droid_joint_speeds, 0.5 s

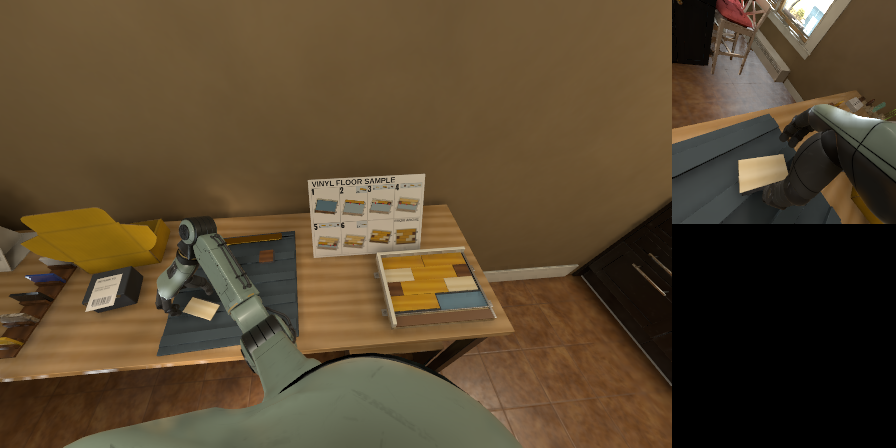R joints -63 33 77 37 -104 -75, 242 568 949, 2 -1 -100, -85 53 -3, 78, tips 20 7 149, 31 104 150, 8 105 150, -13 48 80. Torso joints 705. Base. Head 23 49. Camera 102 31 1683, 61 26 -75, 39 -92 0

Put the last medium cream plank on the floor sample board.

[-0.03, 0.23, -0.48, 0.00, -0.20, -0.71, 0.32, 0.000, 0.000, 0.000, 0.000, 0.000, 0.000, 0.000, 0.000, 0.000, 0.000, 0.000, 0.000, 0.000, 0.000, 0.000, 0.000, 0.00, 0.00]
